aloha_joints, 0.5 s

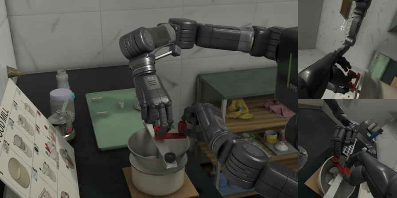R joints 101 18 -88 69 122 -71 -49, 521 19 173, -1 0 -100, -13 99 0, 17, tips 12 31 124, 24 62 125, 7 65 125, -10 43 56, -22 41 51. L joints 46 47 -43 109 141 -39 -105, 454 44 184, 44 -79 -43, 38 60 -71, 15, tips 14 -32 124, 24 -62 125, 6 -61 125, -10 -40 65, -21 -39 59. Torso joints 255. Base. Camera 739 738 589, -23 -88 -41, -97 26 -1
[0.808, 0.828, -0.753, 1.901, 2.453, -0.685, -1.825, 0.15, 0.014, -0.032, 0.124, 0.024, -0.062, 0.125, 0.006, -0.061, 0.125, -0.010, -0.040, 0.065, -0.021, -0.039, 0.059, 1.765, 0.315, -1.529, 1.206, 2.128, -1.247, -0.856, 0.18, 0.012, 0.031, 0.124, 0.024, 0.062, 0.125, 0.007, 0.065, 0.125, -0.010, 0.043, 0.056, -0.022, 0.041, 0.051, 0.255, 0.000, 0.000, 0.000]

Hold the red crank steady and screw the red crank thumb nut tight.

[0.808, 0.827, -0.754, 1.901, 2.452, -0.685, -1.825, 0.12, 0.016, -0.035, 0.124, 0.024, -0.061, 0.125, 0.006, -0.061, 0.125, -0.010, -0.040, 0.066, -0.021, -0.040, 0.060, 1.775, 0.344, -1.544, 1.265, 2.092, -1.182, -0.744, 0.02, 0.021, 0.055, 0.114, 0.022, 0.054, 0.122, 0.006, 0.054, 0.120, -0.010, 0.044, 0.055, -0.021, 0.041, 0.051, 0.255, 0.000, 0.000, 0.000]
